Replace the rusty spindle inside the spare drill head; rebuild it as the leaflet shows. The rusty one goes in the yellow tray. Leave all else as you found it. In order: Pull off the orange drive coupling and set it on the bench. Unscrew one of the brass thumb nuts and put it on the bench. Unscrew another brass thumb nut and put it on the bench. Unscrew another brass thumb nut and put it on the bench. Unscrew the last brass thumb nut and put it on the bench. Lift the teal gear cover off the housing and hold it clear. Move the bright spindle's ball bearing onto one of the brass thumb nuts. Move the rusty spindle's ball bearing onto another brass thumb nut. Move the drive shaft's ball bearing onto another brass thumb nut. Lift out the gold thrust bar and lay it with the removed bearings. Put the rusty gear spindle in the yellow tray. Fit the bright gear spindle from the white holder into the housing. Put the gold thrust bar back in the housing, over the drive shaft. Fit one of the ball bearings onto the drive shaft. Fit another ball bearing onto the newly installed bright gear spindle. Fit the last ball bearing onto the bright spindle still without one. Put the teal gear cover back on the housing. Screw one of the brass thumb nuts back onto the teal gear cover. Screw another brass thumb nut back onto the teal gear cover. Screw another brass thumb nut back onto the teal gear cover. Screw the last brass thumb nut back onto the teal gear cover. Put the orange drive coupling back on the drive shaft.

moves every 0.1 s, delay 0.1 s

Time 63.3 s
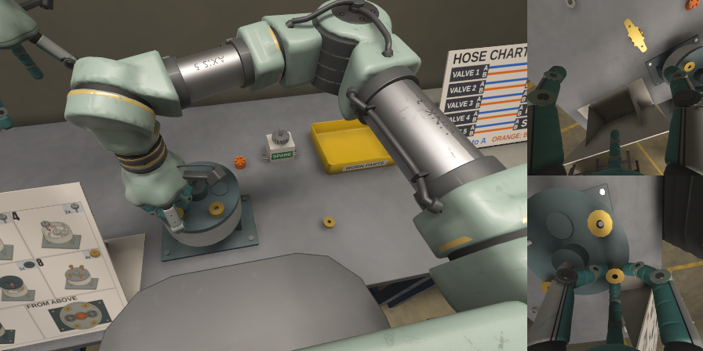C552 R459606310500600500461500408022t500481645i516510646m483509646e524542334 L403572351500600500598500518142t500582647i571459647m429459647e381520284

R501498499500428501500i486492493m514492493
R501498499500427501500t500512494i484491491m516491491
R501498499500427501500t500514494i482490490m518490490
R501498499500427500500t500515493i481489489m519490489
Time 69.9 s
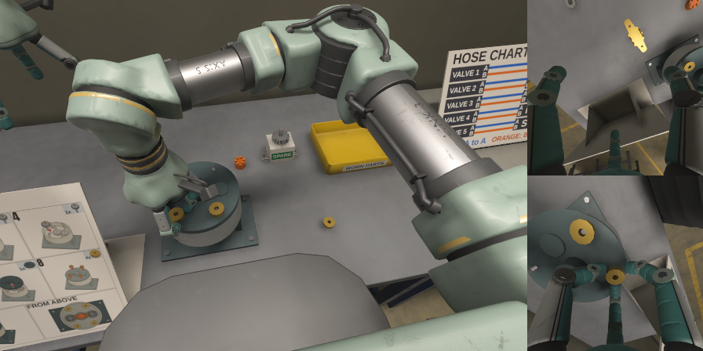C552 R458607310500600500423500436027t500478646i519511647m481511646e524546335 L403572351500600500598500518142t500582647i571459647m429459647e381520284

R501499499500473500500t500501500i497499499m502499500
R501499499500460500500t500506497i492495496m508496496
R501499499500446500500t500510495i487491492m514493492
R501498499500436500500t500511495i487490492m515493492
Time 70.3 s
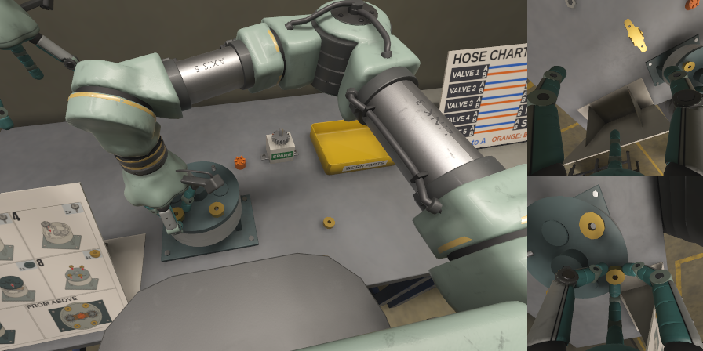C552 R458607310500600500446500416023t500481646i516511646m483509646e524543334 L403572351500600500598500518142t500582647i571459647m429459647e381520284

R502498499500430500500t500510496m514493493
R502498499500428501500
R502498499500427501500t500511495i486489492m515492492
R501498500500427500500t500513494i484488490m517491490
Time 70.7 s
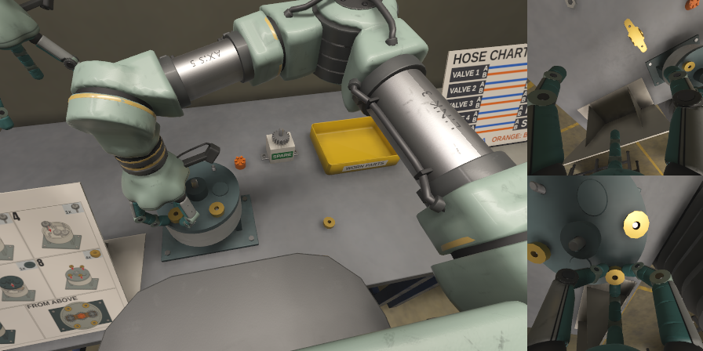C552 R459607310500600500519500402021t500481646i516510646m484509645e524538334 L403572351500600500598500518142t500582647i571459647m429459647e381520284

R501498500500427500500t500515493i482487489m519490489e498490497
R501498500500427500500
R501498500500427500500i483486489
R501498500500427501500
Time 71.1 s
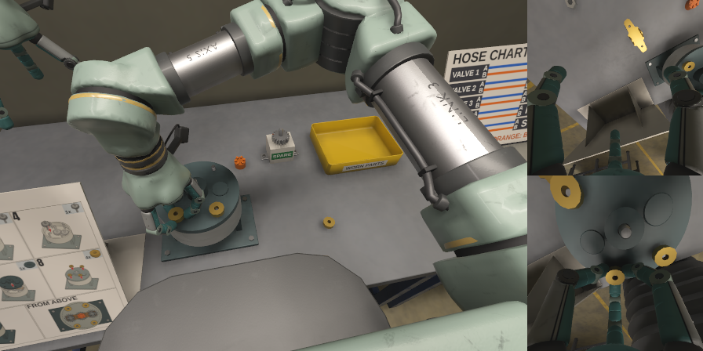C552 R459607310500600500584500445021t500482646i515510646m484509645e523534333 L403572351500600500598500518142t500582647i571459647m429459647e381520284

R501498499500427501500
R501498499500427501500
R501498499501427500500
R501498499501426500500
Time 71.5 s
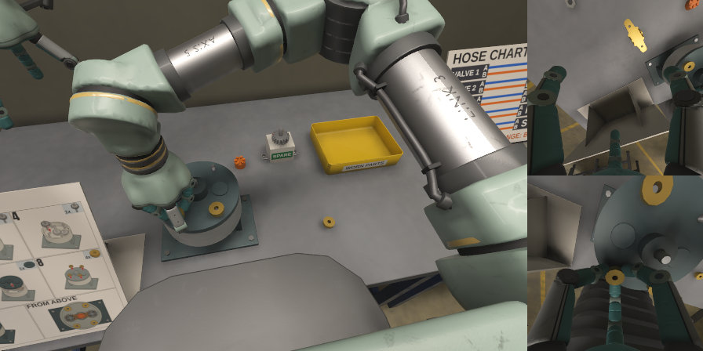C552 R459607310500600500597500523021t500482646i515510646m484509645e523530331 L403572351500600500598500518142t500582647i571459647m429459647e381520284

R501498499500426500500
R501498499500427500500i484485489m520490489
R501498499500427500500
R501498499500427500500
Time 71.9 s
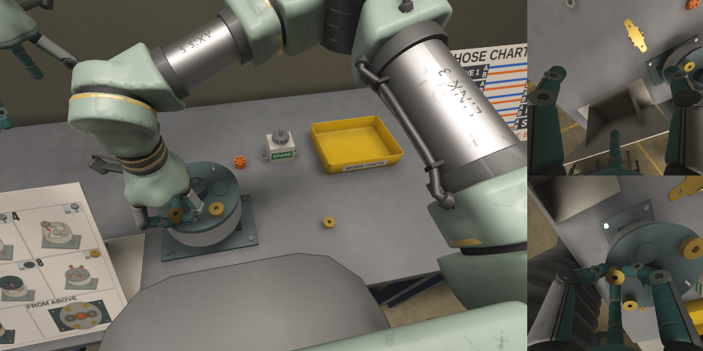C552 R459607310500600500551500586021t500482646i515510646m484509645e523527330 L403572351500600500598500518142t500582647i571459647m429459647e381520284

R500498499500427500500
R500498499500427500500
R500499499500427500500
R501499499500426500500
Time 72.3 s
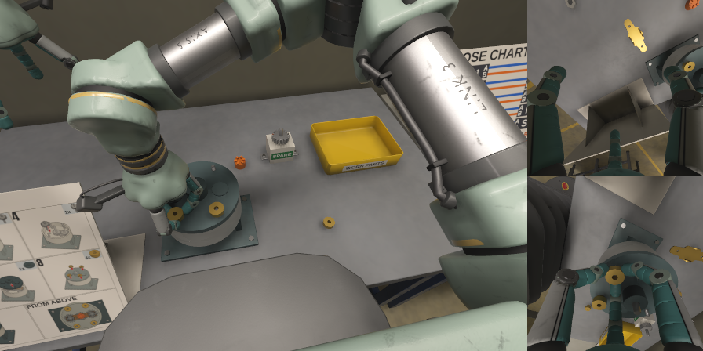C552 R458607310500600500473500596021t500481646i516509646m485510645e522525329 L403572351500600500598500518142t500582647i571459647m429459647e381520284

R501499498500426500500t500515492m518489489
R501499498500430500500
R501498498500449500500
R501497498
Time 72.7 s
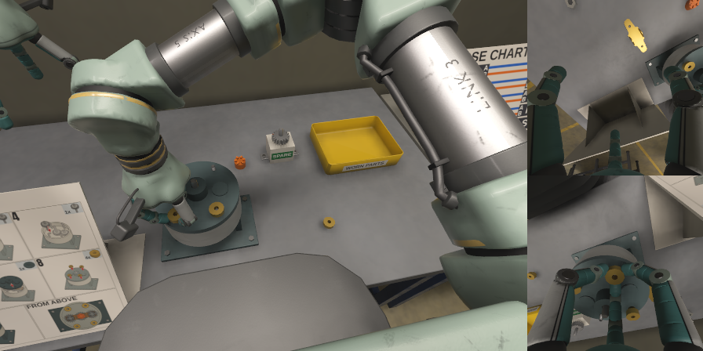C552 R458607310500600500412500548021t500481646i516509646m485509645e522523328 L403572351500600500598500518142t500582647i571459647m429459647e381520284

R502496498
hold
R502496498
R501497499t500513494i486489491m514491492
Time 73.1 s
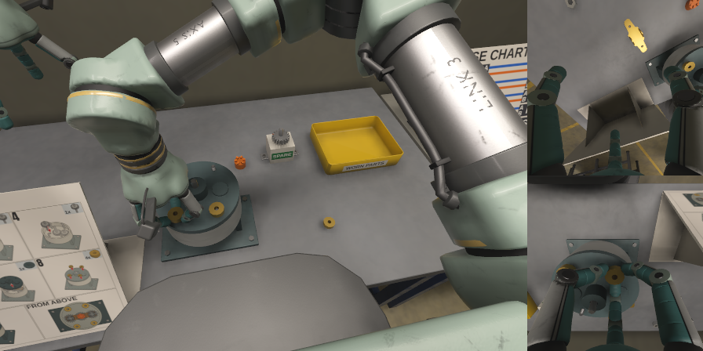C552 R458606310500600500406500533021t500481646i516509646m485509645e522523328 L403572351500600500598500518142t500582647i571459647m429459647e381520284

R501497499500500500500t500515493i484488490m516490491
R501498499t500516492i483487489m517489490
Rt500513493i485489491m514491492
Rt500511495i489490493m511493494
R501496499
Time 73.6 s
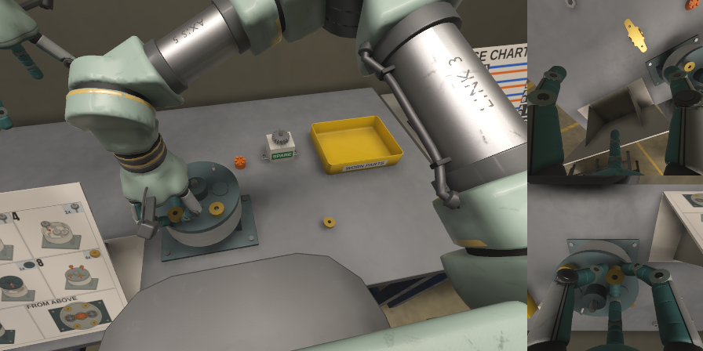C552 R458606310500600500406500533021t500481646i516509646m485509645e522523328 L403572351500600500598500518142t500582647i571459647m429459647e381520284

R502491499
R502483499500507500500
R503474499500519500500
R514470501500535500500
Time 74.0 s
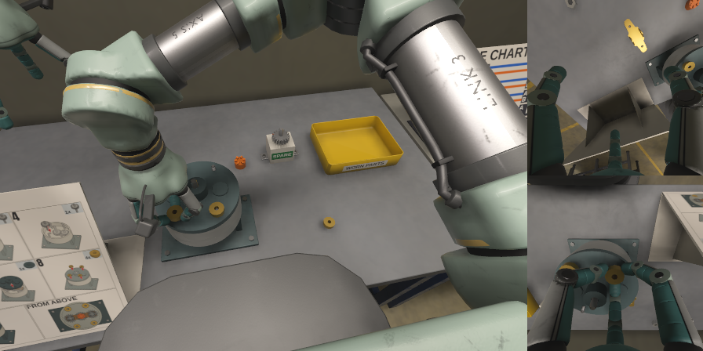C552 R459603310500600500407500536021t500480646i517508646m485509645e523520327 L403572351500600500598500518142t500582647i571459647m429459647e381520284

R533470505500551500500
R553476510500561501500
R567485513500567500500t500513494i485490492m512491493
R575493514500569500500t500515493i483489491m514490492
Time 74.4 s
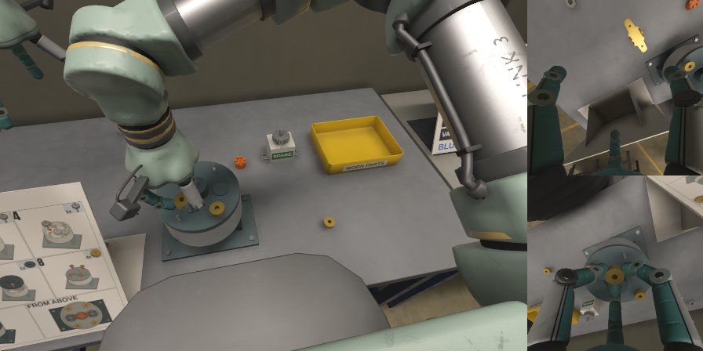C552 R469594312500600500439500579021t500480646i517508646m485509645e538515329 L403572351500600500598500518142t500582647i571459647m429459647e382520284

R577499514500570500500t500516492i481488489m516489490
R575508514500570500500i482488489
R571519513500569500500
R564533511500569500500
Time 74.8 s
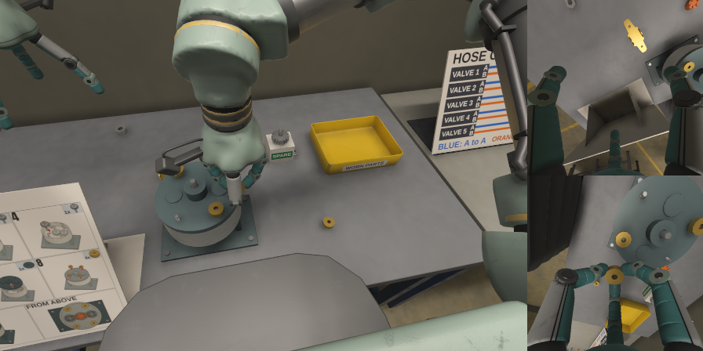C552 R492595317499600500511500599021t500481646i516509646m485508645e562517330 L403572351500600500598500518142t500582647i571459647m429459647e381520284

R554547509500569499500
R543559507500570499500
R532567505500570500500
R523572503500565500500
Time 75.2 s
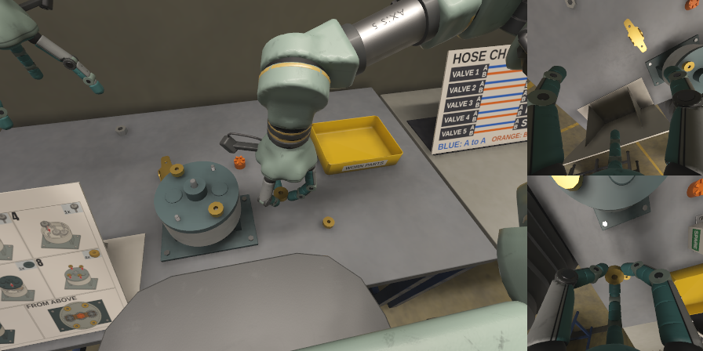C552 R509610321500600500577500564021t500481646i516509646m485508645e575531332 L403571351500600500598500518142t500582647i571459647m429459647e381520284

R515573501500557500500
R510569500500542500500
R506560499500525500500
R503546499
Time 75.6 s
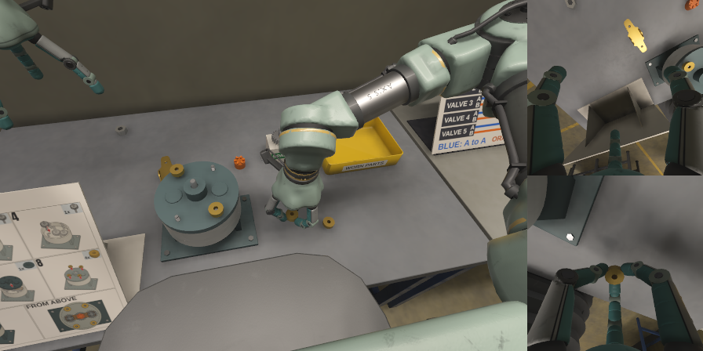C552 R514633322500600499600500509021t500481646i516509646m485508645e578550335 L403572351500600500598500518142t500582647i571459647m429459647e381520284

R501532498
R500518499
R500509499t500512495i489491494m510493495
R501503499501500500500
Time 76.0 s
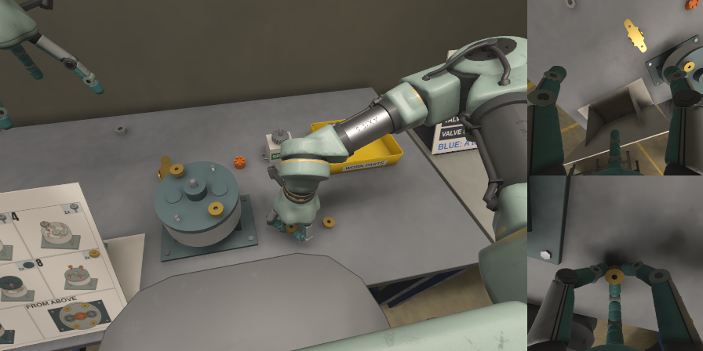C552 R514644322500600500600500503021t500481646i516509646m485508645e577557335 L403572351500600500598500518142t500582647i571459647m429459647e381520284

hold
R501499499t500513494i488490493m511492494
Rt500512494i489491493m510493494
Rt500509496i491493495m508495496
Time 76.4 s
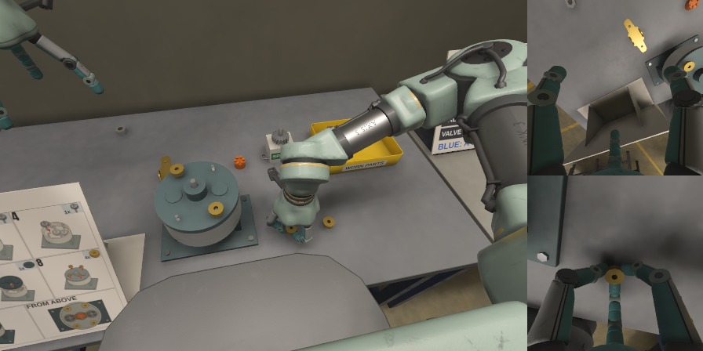C552 R514645322500600500600500503021t500480646i517508646m484508645e577557335 L403572351500600500598500518142t500582647i571459647m429459647e381520284

Rt500503499i497498499m503498499
Rt500499500i501500500m499500500
Rt500498500i502501500m498501500
Rt500497500i503501500m497501500
Rt500496500i503502500m497502500
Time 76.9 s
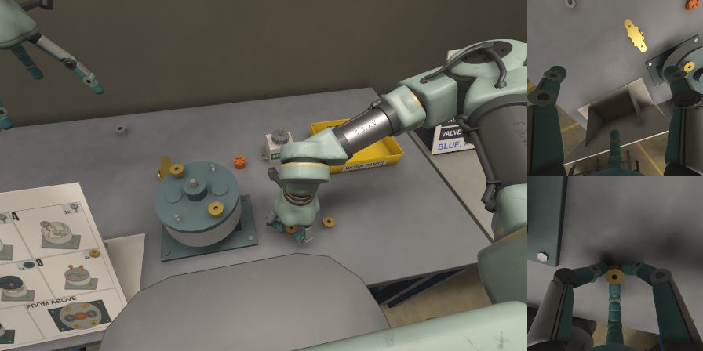C552 R514645322500600500600500503026t500478646i518510646m482509646e577557335 L403572351500600500598500518142t500582647i571459647m429459647e381520284

Rt500497500
Ri502502500m497502500
Ri502502500
R500498499t500499500m498502500
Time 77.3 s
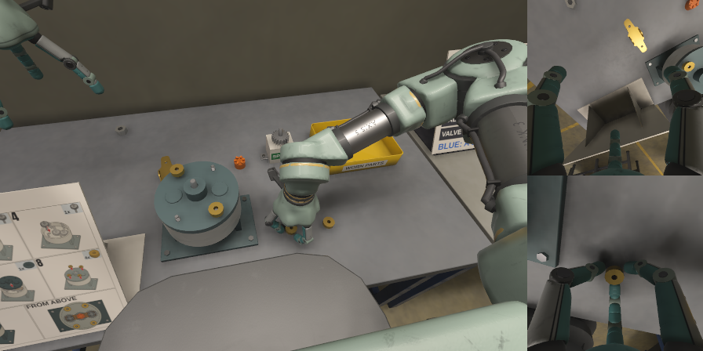C552 R515645322500600500600500503033t500475646i521512646m479511646e577557335 L403572351500600500598500518142t500582647i571459647m429459647e381520284

R500495499m499501501
R500486499m499501501
R500474499500502500500
R500457499500513500500
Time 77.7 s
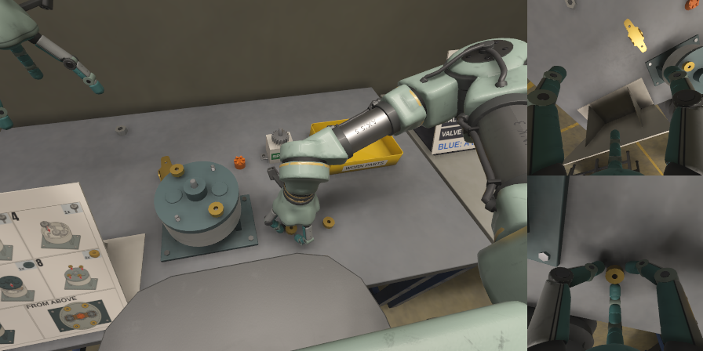C552 R514643322500600500600500503036t500474646i522513646m477513647e577555335 L403572351500600500598500518142t500582647i571459647m429459647e381520284

R498442500500527500500
R495431500500543500500
R490426501500556500500
R483425502500564500500
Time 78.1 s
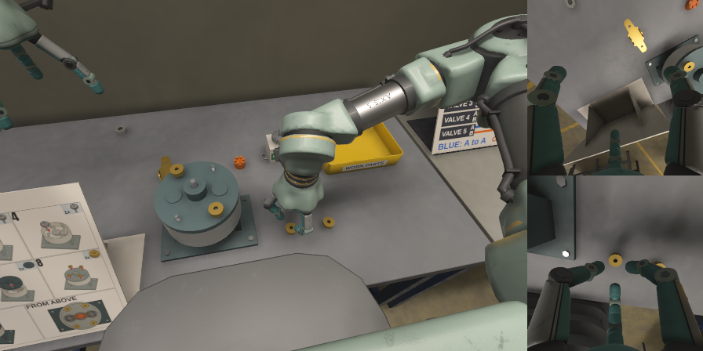C552 R513625322500600500596500472036t500474646i522513646m477513647e579545334 L403571351500600500598500518142t500582647i571459647m429459647e381520284

R475427504500567500500
R464434508500568500500
R453443510500568500500
R442458513500568501500
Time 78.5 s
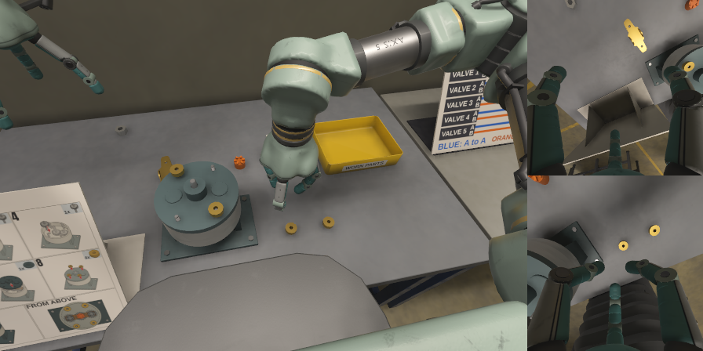C552 R505602324500600501553500415036t500474646i522513646m477513647e572536335 L403571351500600500598500518142t500582647i571459647m429459647e381520284

R433472515500569501500
R428486516500569501500
R426494517500569500500
R425498517500569500500
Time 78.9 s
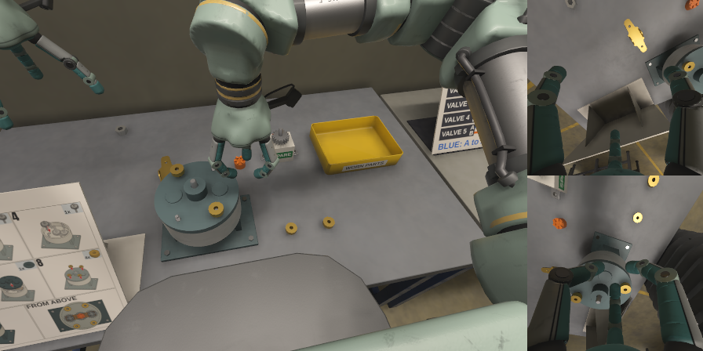C552 R484594329500600500479500402036t500474646i522513646m477513647e550535337 L403572351500600500598500518142t500582647i571459647m429459647e381520284

R427501517500569501500
R434510514501568501500
R445519512501567501500
R464527508501560501500
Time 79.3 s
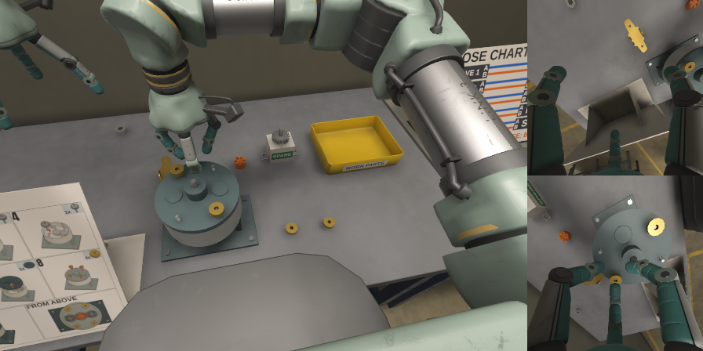C552 R461595335501600499418500443036t500474646i522513646m477513647e529540335 L403572351500600500598500518142t500582647i571459647m429459647e381520284

R482529504501550501500
R495525501501533501500
R500519500
R501511499
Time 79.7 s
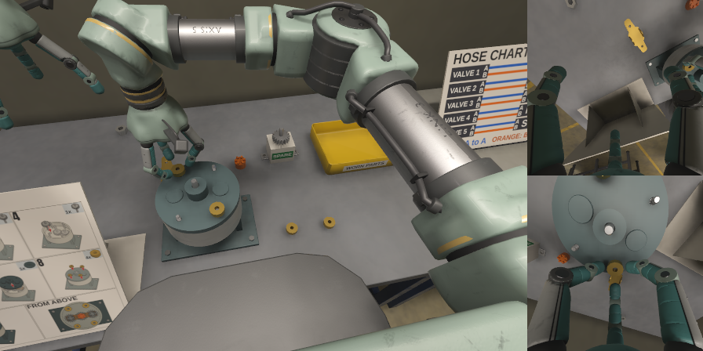C552 R454604337500600500400500492036t500474646i522513646m477513647e524548335 L403572351500600500598500518142t500582647i571459647m429459647e381520284

hold
hold
R501499498500500500500
R502499499
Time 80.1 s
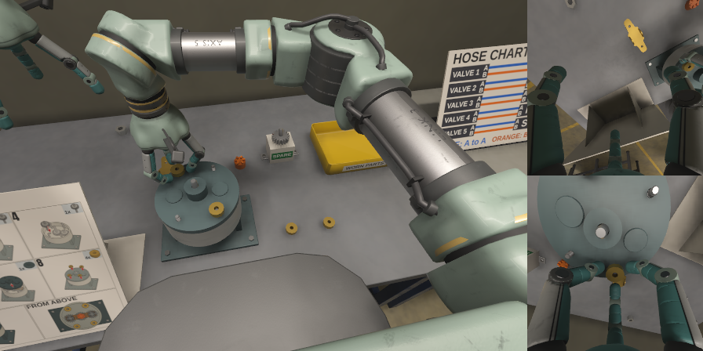C552 R453606337500600500400500495036t500474646i522513646m477513647e524550335 L403572351500600500598500518142t500582647i571459647m429459647e381520284

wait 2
R501499499500499500500t500503501i497498501m504498500
R501499499500497500500t500504501m505497500
R501498499500492500500t500505500i496498500m505497500
R501498499500486500500t500506500i495497500m505497500
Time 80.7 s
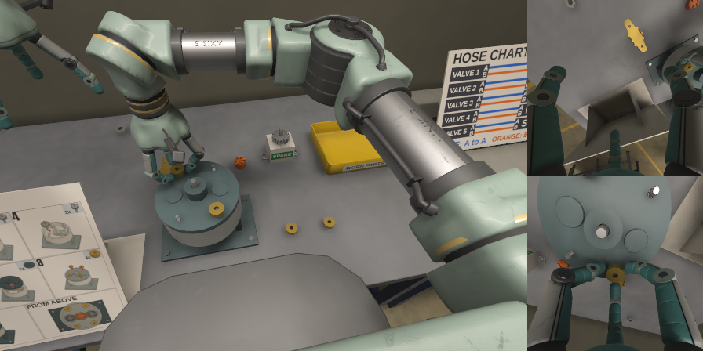C552 R453606337500600500400500494030t500477647i520512647m481511647e524549335 L403572351500600500598500518142t500582647i571459647m429459647e381520284

R501498499500473500500t500503499i495497498m504498498
R501499499500460500500t500508496i489494495m510494495
R501499499500445500500t500514493i483490490m517491490
R501498499500435500500t500517492i480487488m521490488
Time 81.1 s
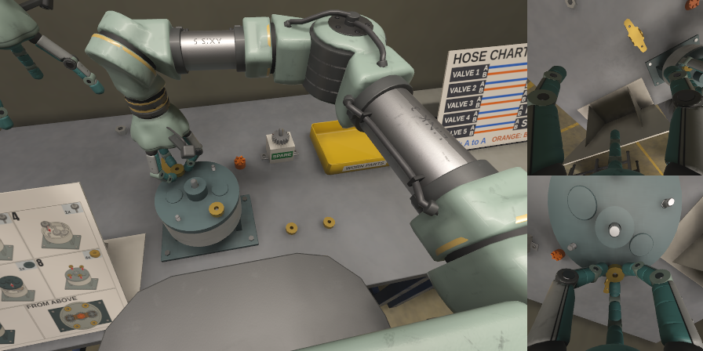C552 R453606337500600500407500464022t500481646i516511646m483508646e524547335 L403572351500600500598500518142t500582647i571459647m429459647e381520284

R502498499500429500500i481487488
R502498499500426500500t500515493m520492489
R502498499500425500500i481486488
R502498499500425500500
